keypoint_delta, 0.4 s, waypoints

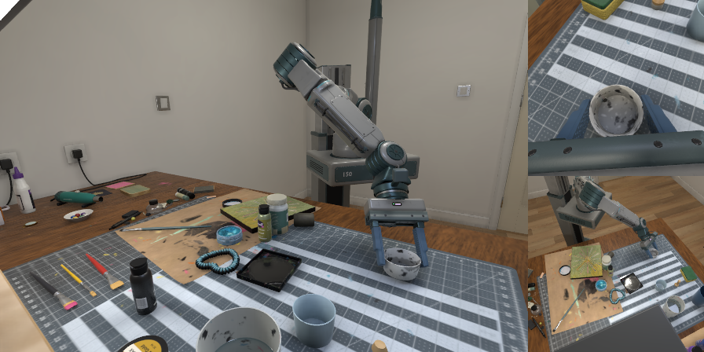R 256 302 458, -9 76 -64, -99 -1 13, 66. Camera 344, -1 25 97, 100 5 0

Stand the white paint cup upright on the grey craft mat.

R500513501496498499505499497
